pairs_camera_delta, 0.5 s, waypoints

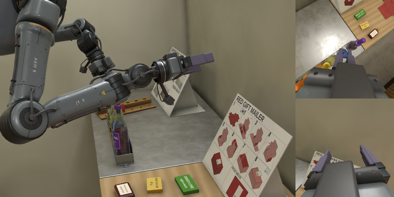R 166 -108 1292, 93 -22 29, 25 -20 -95, 94. L -136 -46 1719, 51 86 -4, -58 31 -76, 15. Base. Camera 788, -9 -94 -32

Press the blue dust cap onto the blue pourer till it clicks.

R: position x=+0 y=+0 z=+0 | L: position x=+1 y=+27 z=+9 rotation rx=+0.0 ry=+0.0 rz=-0.1 grip=-15
